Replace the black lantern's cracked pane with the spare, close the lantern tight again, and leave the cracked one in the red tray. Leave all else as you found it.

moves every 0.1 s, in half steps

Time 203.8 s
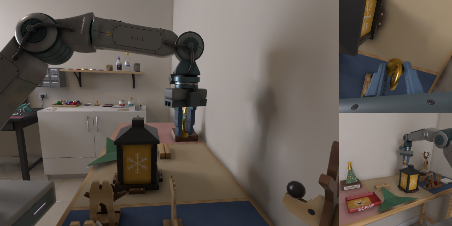C512 R515537368500600500584500554026e429481363

R424422522500434502500
R420428524500436502500
R414438525500440500500
R410450525500444500500
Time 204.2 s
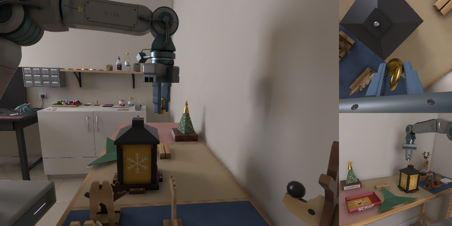C512 R497523373500600500552500586026e413471358

R416466523502454502500
R430478521500466502500
R452492516500480502500
R467498510500490500500
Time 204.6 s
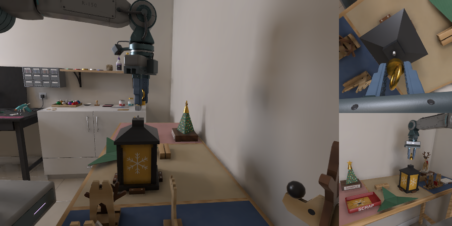C512 R484519377500600500532500595026e401465352

hold
R494500501
R500500500
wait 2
R500502500
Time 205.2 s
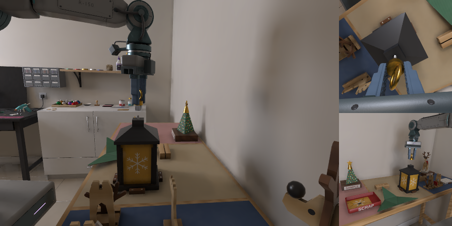C512 R483519377500600500531500595026e399465351

R500508500
R500516498
R500522498
R500524498
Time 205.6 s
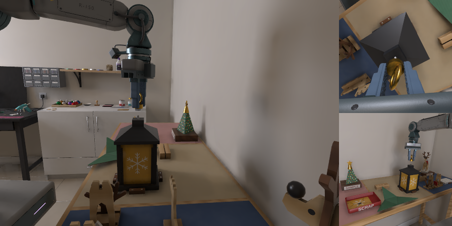C512 R483522377500600500531500595026e399464351

R498522500
R500518500
R500510500
hold
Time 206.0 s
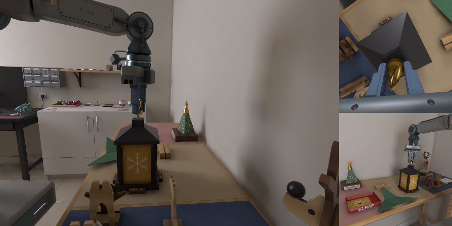C512 R483526377500600500531500595026e399464351

hold
hold
R500500500
R500502500
R500506498
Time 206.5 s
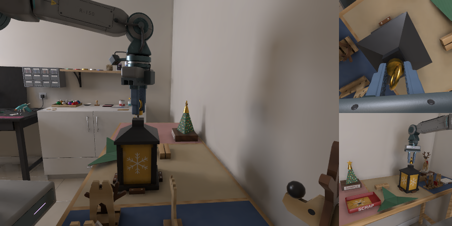C512 R483527377500600500531500595026e399464351

R500510498
R500512500
R498512500
R498510500
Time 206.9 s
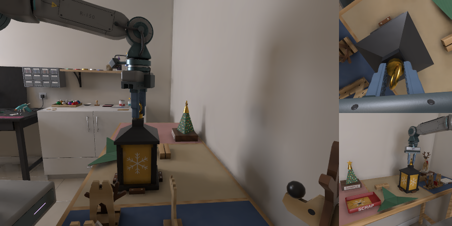C512 R483529377500600500531500595026e399464351

R500508500
hold
hold
R498506500500516500500
R498504500500538500500
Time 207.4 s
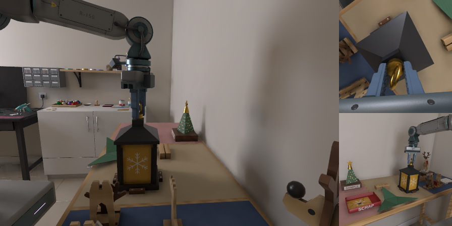C512 R483529377500600500532500595026e399464351

R498504500500570500500e497500510
R498504500500596500500
R498504500500610500500
R500504502500614500500
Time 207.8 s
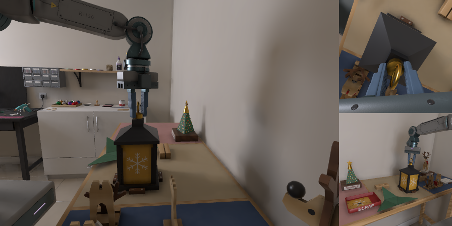C512 R482529377500600500583500556026e398464353

R500504502498614500500
R500504502498614500500
R500504502498614500500
R502504502500616500500
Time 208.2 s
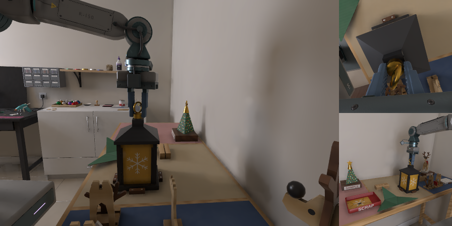C512 R482529377500600500597500477026e398465354

R502504502500616500500e498502514
R502504502498614500500
R502504502498614500500
R504504501500614498500
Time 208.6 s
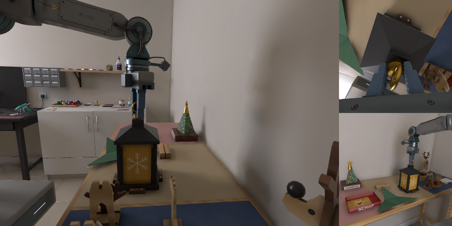C512 R482529377499600500550500413026e398465356

R504504501498614498500
R504504499498616498500
R504502499498616498500
R502502500498614498500e496504517
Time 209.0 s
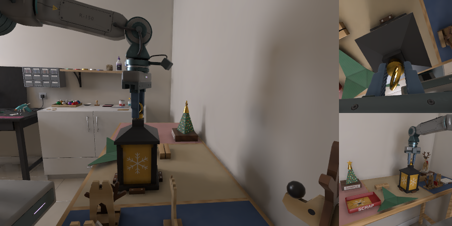C512 R482529377500600501470500405026e397465358

R502502500498614498500
R502502498498616498500
R502502498498616500500
R502502498498614500500
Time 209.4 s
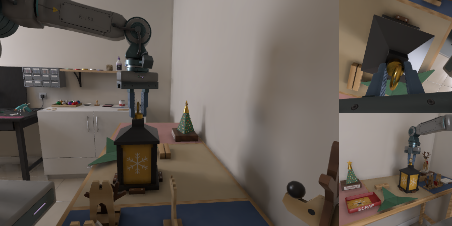C512 R482530377500600501409500458026e396466360

R502502498498614500500e497506525
R502502498498614500500
R502500498498614500500
R500500498498610500500
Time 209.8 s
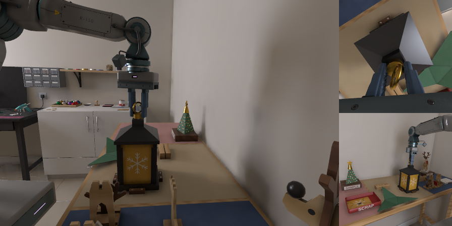C512 R482530377500600501407500538026e395467365

R500500498498584500500
R500498498498554500500
R500498498500528500500
hold
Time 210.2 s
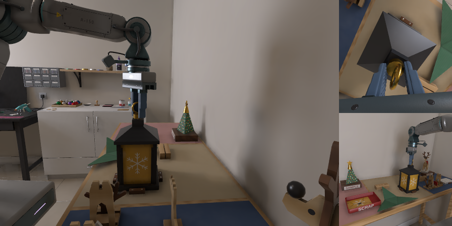C512 R483530377500600500432500573026e395468368

hold
R500498498498482500522
R500498498500462500500
R500498498500432500500
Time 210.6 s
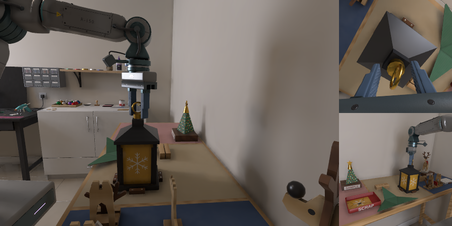C512 R483529377500600500424500565048e395467367

R500500500500406500500
R500500500500392502500e504494483
R498500500500388502500
R500500500502388502500
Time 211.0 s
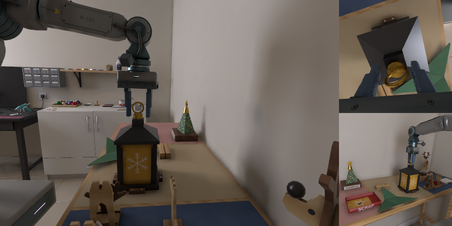C512 R483529377500600500400500498048e396466363

R500500500502390502500
R500502498500390500500
R498502500500388500500
R500500500502388500500e501500494
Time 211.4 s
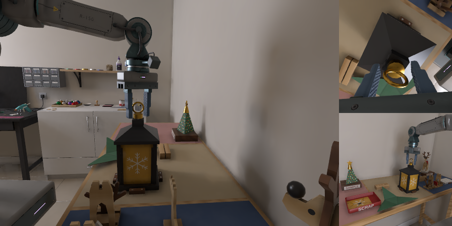C512 R482530377500600500433500426048e397465359

R502500500502390502500
R500500502500390502500
R500498498500390500500
R500500500502388500500
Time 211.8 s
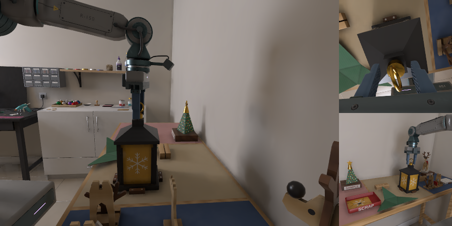C512 R482529377500600500507500400048e397465357

R500500500502388500500
R500500500500388500500
R500500500500390500500
R500500500500390502500
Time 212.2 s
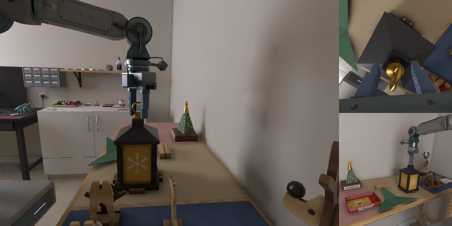C512 R482529377500600500577500436048e398465355

R500500498500390502500
R500500498500388500500e500500498
R500500500502388500500
R500500502502388500500
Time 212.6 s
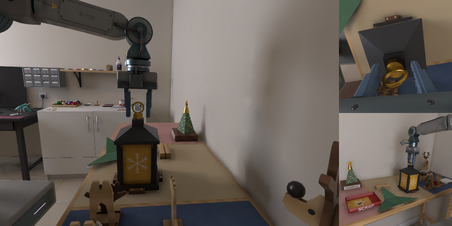C512 R482529377500600500599500512048e398465354

R500500500502390500500
R500500498500390500500
R500500500500394500500
R500500500500418502500
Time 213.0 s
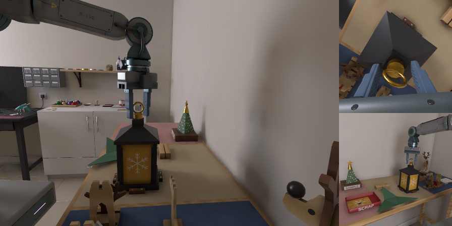C512 R482530377500600500561500579048e399465352

R500500500500446502460
R500500500500476500460
R500500500500498500460
R500500500502518500473
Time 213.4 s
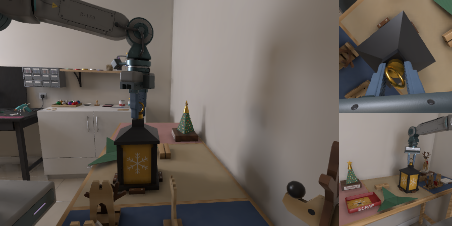C512 R482530377500600500541501591027e399465352

R500500500500538500500
R500500500500568498500
R500500500500594498500
R500500500498608500500e496500513
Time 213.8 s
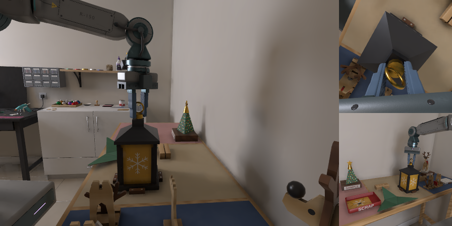C512 R482530377500600500577500564027e399465352

R500500500498612500500
R500500500498612498500
R500500500498610500500
R500500500498610500500
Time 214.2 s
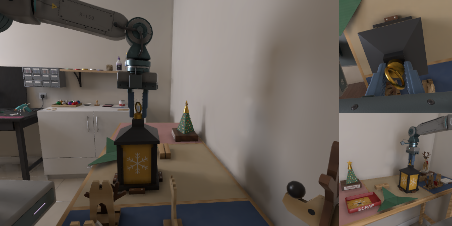C512 R482530377500600500599500489027e398465354

R500500500498610498500
R502500500498610498500
R502498500498612498500
R502498500498612498500e496502515
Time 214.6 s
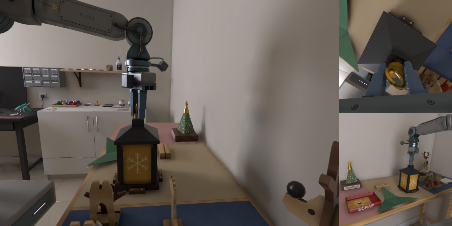C512 R482530377500600500561500420027e398465355

R502498500498610498500
R500498500498610498500
R500498500498610498500
R500498500498612498500
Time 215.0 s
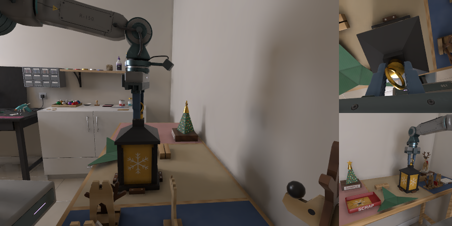C512 R482530377500600501485501401027e397465357

R500498500498612500500
R500498498498610500500
R500498500498610500500e496504519
R500498498498612500500
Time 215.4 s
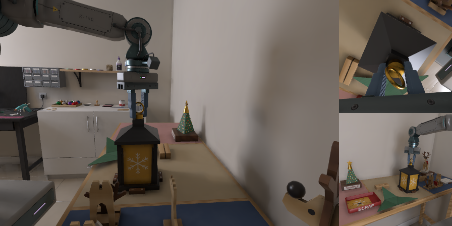C512 R482530377500600501418501443027e396465360

R500498498498612500500
R500498498498610500500
R500496498498610500500
R500496498498610500500e498508529
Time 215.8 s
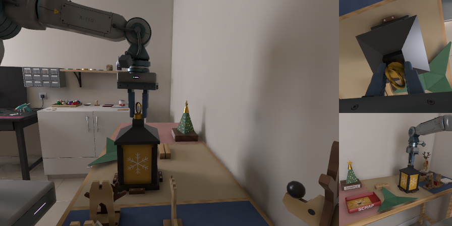C512 R483530377500600501402500520027e396466363

R498496500498606500500
R498496500498582500500
R500496500498554500500
R500496498500528500500
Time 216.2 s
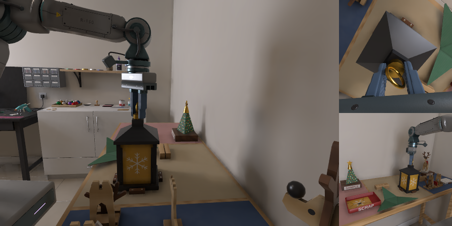C512 R482530377500600500430500572027e395467368

hold
hold
hold
hold
hold
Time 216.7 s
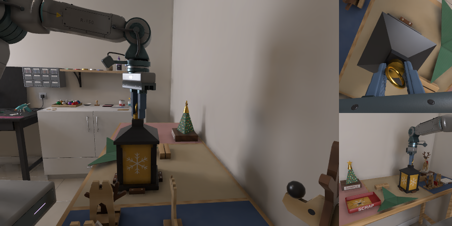C512 R482530377500600500433500575027e395467368

R500494498
hold
R500492498
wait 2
R500494500500484500521
R500494500500462500500
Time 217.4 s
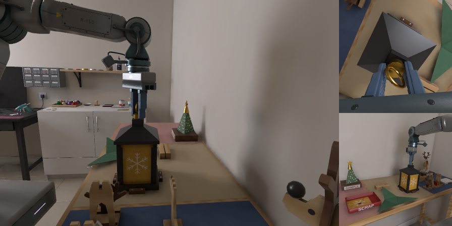C512 R483530377500600500430500572042e395467368

R498498498500434500500
R498502500500410500500
R498502500500396502500
R500500500500394502500
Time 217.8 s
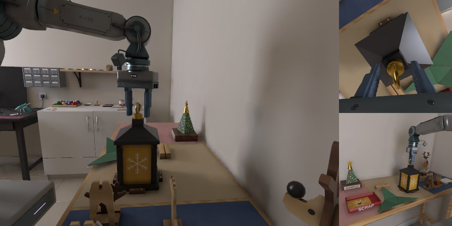C512 R482529377500600500402500520048e396466363

R500500500500394502500
R500500500502394500500
R500500500502394500500e501498492
R500500500500396502500
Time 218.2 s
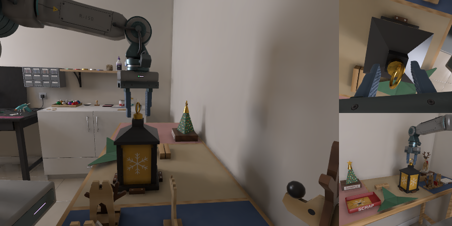C512 R482529377500600500416500446048e396465360

R500500500500396502500
R500500498500394500500
R500500498502394500500
R498500500502394502500
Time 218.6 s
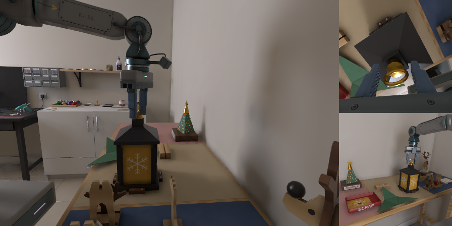C512 R482529377500600500477500403048e397465357

R500500500500394502500
R500500500500394500500
R500500500502394500500
R500500500502394500500
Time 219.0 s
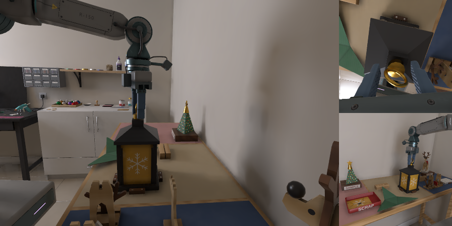C512 R482529377500600500551500414048e398465355

R500500498500394500500
R500500500500396500500e502500502
R502500500500396500500
R500500500500394500500
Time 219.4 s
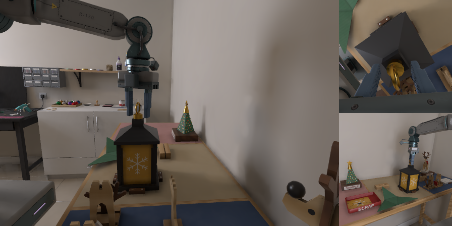C512 R482529377500600500596500474048e398465354

R500500500500394502500
R500500500502398502500
R500500500502420500500
R500500498500448500460
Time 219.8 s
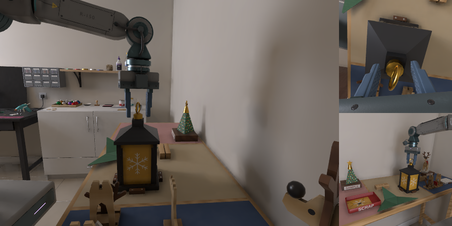C512 R482529377500600500591500542048e398465353

R500500500500476500460
R500500502500498500470
R500500502500518500500
R500500502500538500500
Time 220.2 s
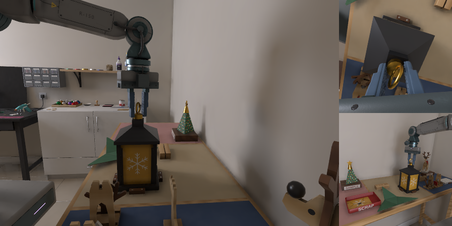C512 R482529377500600500588500547027e398465353

R500500502500566500500
R500500500500592500500
R500500500498604498500
R502500500498606500500e498502512
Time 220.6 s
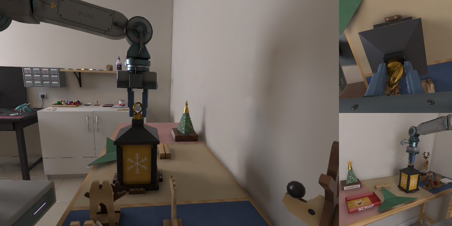C512 R482529377500600500599500490027e398464353

R502500502498606500500
R500500502498606498500
R500500500500606498500
R500500500500604498500
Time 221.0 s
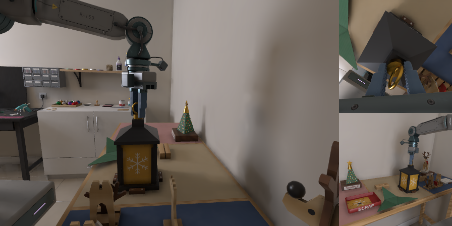C512 R482529377499600500564501423027e398465355

R500500500498604498500
R500500500498606498500
R500500500498606498500e496502515
R500500500498606500500
